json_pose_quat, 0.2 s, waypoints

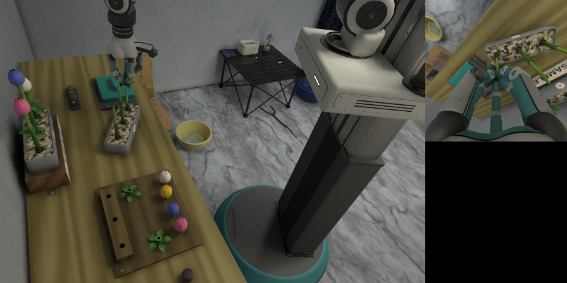R 697 -77 177, 4 0 -100, 94 33 3, 10, tips 0 -12 147, 13 -4 147, 9 12 147, -7 11 147, -10 -4 147. Camera 480 760 718, -9 -72 -69, -99 1 12
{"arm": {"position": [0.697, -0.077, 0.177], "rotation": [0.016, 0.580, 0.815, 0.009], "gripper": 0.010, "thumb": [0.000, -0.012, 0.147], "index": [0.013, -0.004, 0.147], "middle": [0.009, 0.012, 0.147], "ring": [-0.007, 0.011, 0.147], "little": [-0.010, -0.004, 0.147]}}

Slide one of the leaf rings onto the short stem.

{"arm": {"position": [0.697, -0.075, 0.170], "rotation": [0.018, 0.577, 0.817, 0.008], "gripper": 0.000, "thumb": [0.000, -0.003, 0.142], "index": [0.001, 0.000, 0.140], "middle": [0.001, -0.001, 0.139], "ring": [0.001, -0.001, 0.140], "little": [0.001, 0.002, 0.139]}}
